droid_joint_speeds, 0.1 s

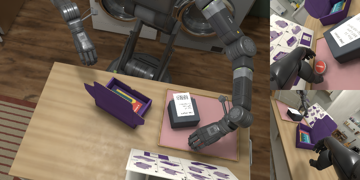R joints 36 44 -42 123 60 -59 0, 411 -77 961, 14 22 -97, 53 81 26, 30, tips 15 24 124, 21 69 125, 4 69 125, -12 70 122, -28 72 109. L joints 40 60 -30 58 98 -69 -68, 492 515 876, 3 1 -100, -70 72 -2, 75, tips 15 -2 125, 21 -92 125, 4 -92 125, -13 -93 122, -28 -94 108. Torso joints 332. Base. Camera 985 388 1988, -45 -18 -87, -46 89 5

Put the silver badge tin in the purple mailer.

[0.00, 0.00, 0.00, 0.00, 0.00, 0.00, 0.00, 0.69, 0.000, 0.000, 0.000, 0.000, 0.000, 0.000, 0.000, 0.000, 0.000, 0.000, 0.000, 0.000, 0.000, 0.000, 0.000, -0.05, -0.09, 0.00, -0.13, 0.00, 0.07, -0.13, 0.21, 0.000, 0.000, 0.000, 0.000, 0.000, 0.000, 0.000, 0.000, 0.000, 0.000, 0.000, 0.000, 0.000, 0.000, 0.000, 0.000, 0.000, 0.000, 0.00]
